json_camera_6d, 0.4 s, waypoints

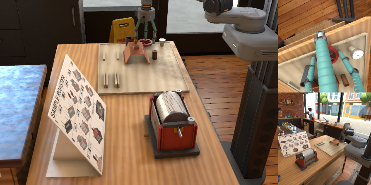R 39 -321 2063, -2 84 54, 89 -23 39, 102. Base. Camera 877, 2 -84 -54
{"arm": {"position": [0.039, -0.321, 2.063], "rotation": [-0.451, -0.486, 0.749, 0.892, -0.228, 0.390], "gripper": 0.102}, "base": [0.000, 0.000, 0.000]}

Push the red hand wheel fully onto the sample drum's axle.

{"arm": {"position": [0.040, -0.361, 2.013], "rotation": [-0.451, -0.486, 0.749, 0.892, -0.228, 0.390], "gripper": 0.093}, "base": [0.000, 0.000, 0.000]}
